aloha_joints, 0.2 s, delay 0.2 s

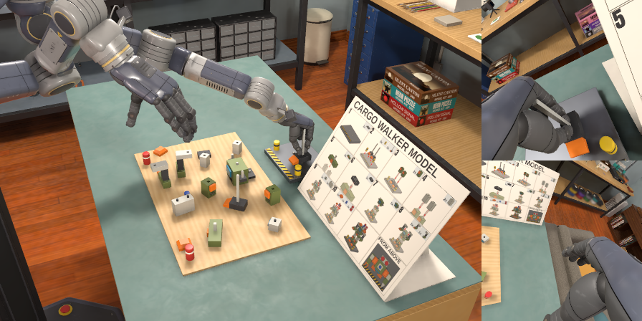R joints -66 83 51 102 -71 -97 -26, 483 -62 411, 0 0 -100, 100 0 0, 96, tips 15 -12 123, 21 106 124, 4 106 125, -13 107 122, -28 104 102. L joints 37 64 -84 35 36 -42 66, 690 429 61, 13 -6 -99, -71 -70 -5, 0, tips 15 -38 124, 17 -54 125, 6 -45 63, -10 -43 56, -22 -42 51. Torso joints 698. Base. Camera 828 -809 914, -20 78 -59, 97 25 -1
[0.652, 1.117, -1.466, 0.616, 0.631, -0.740, 1.154, 0.00, 0.015, -0.038, 0.124, 0.017, -0.054, 0.125, 0.006, -0.045, 0.063, -0.010, -0.043, 0.056, -0.022, -0.042, 0.051, -1.153, 1.443, 0.885, 1.786, -1.238, -1.699, -0.447, 1.00, 0.015, -0.012, 0.123, 0.021, 0.106, 0.124, 0.004, 0.106, 0.125, -0.013, 0.107, 0.122, -0.028, 0.104, 0.102, 0.698, 0.000, 0.000, 0.000]

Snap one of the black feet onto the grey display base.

[0.655, 1.114, -1.465, 0.613, 0.643, -0.728, 1.128, 0.00, 0.018, -0.048, 0.121, 0.018, -0.044, 0.121, 0.006, -0.045, 0.063, -0.010, -0.043, 0.055, -0.021, -0.041, 0.051, -1.153, 1.442, 0.885, 1.787, -1.238, -1.699, -0.447, 1.00, 0.015, -0.012, 0.123, 0.021, 0.106, 0.124, 0.004, 0.106, 0.125, -0.013, 0.107, 0.122, -0.028, 0.104, 0.102, 0.698, 0.000, 0.000, 0.000]
